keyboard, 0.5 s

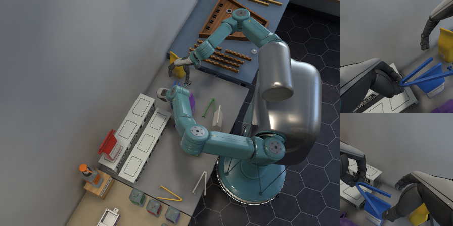R -42 1424 931, -19 91 -38, -90 0 44, 75, tips 15 2 125, 21 91 126, 4 94 125. L -103 1440 810, 10 99 13, 90 -3 -43, 5, tips 14 -34 124, 22 -58 126, 5 -51 123. Base. Camera 1641, -6 89 45, 100 6 0

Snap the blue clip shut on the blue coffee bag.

R> d1 f3 k1 z5 thumb 0 -1 -1 index -1 2 -1 L> f15 s1 i1 q5 j2 x5
